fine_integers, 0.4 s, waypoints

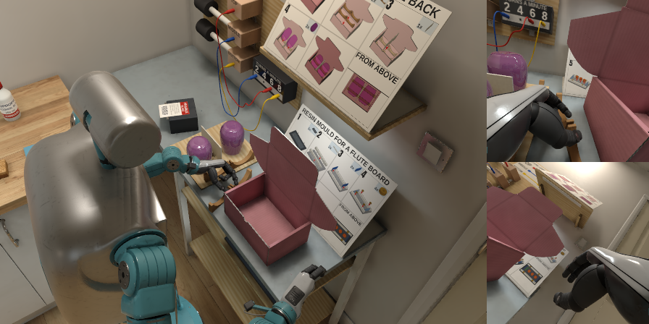R 465 -300 136, 72 27 -64, 61 22 77, 32, tips 15 23 124, 21 70 125, 4 70 125. L 432 154 41, 33 -71 -62, -91 -42 0, 18, tips 15 -24 124, 15 -70 126, 7 -44 74. Base. Camera 43 -693 1204, 31 59 -74, 90 -44 2
46536,-29955,13555,14229,20317,9505,3216,1528,2307,12407,2105,7016,12536,416,7031,12521,43188,15439,4121,20762,-13343,10100,1769,1517,-2416,12447,1518,-7002,12585,659,-4368,7354,0,0,0

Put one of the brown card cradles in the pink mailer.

46541,-29938,13554,14229,20320,9504,3233,1530,2271,12423,2102,7001,12573,418,6993,12540,43103,15563,4283,23818,-15398,5638,1759,1507,-2429,12446,1466,-7014,12499,655,-4378,7381,-4,0,1
